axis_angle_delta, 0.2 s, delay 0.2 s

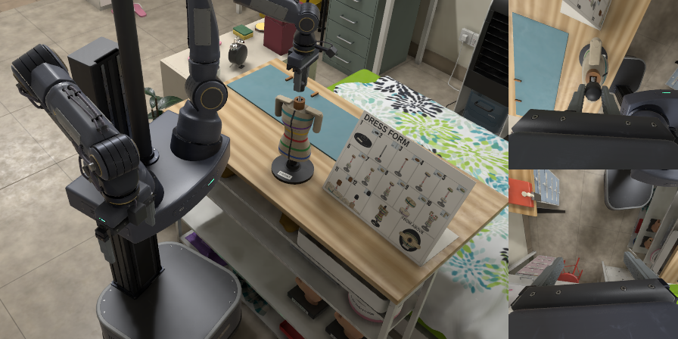R 323 -400 433, 0 0 -100, 0 100 0, 110. L 279 393 357, 0 0 -100, -2 -100 0, 29. Base. Camera 926 -892 1320, -39 62 -68, 83 55 3

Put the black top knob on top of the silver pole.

right position: 0.0 0.0 0.0; rotation: -1.00 0.05 -0.04 0.1
left position: 0.2 -0.2 -1.4; rotation: 0.03 -0.20 0.98 1.0; gripper: 0.0
base: 0.0 0.0 0.0
